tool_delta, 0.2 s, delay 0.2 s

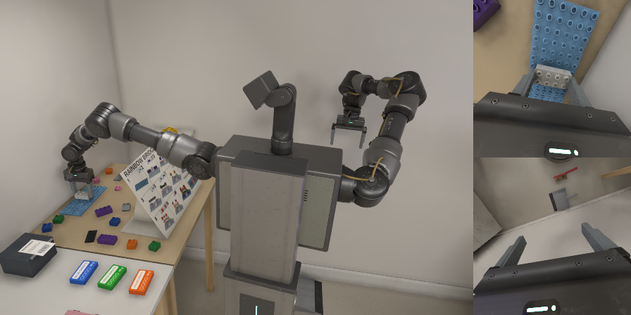R 488 585 1316, 0 100 0, -95 0 30, 110. L -659 798 1218, -1 100 0, -99 -1 14, 62. Base. Camera 833, 1 45 89, 100 -1 0

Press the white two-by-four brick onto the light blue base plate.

R500500500 L501500506500500500490 B500500500
